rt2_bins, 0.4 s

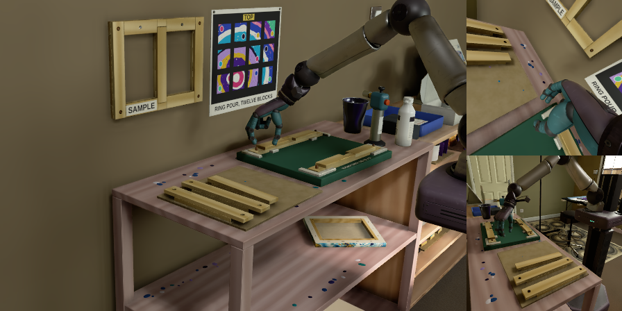R 691 -43 96, 0 1 -100, 85 53 1, 45, tips 15 17 125, 24 77 126, 7 77 125, -10 40 66, -21 39 60. Base. Camera -258 1336 584, 58 -75 -31, -78 -62 3

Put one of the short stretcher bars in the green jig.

0 111 202 128 128 129 180 134 128 128 128 128 128 128 128 128 128 128 128 128 128 128 128 128 128 128
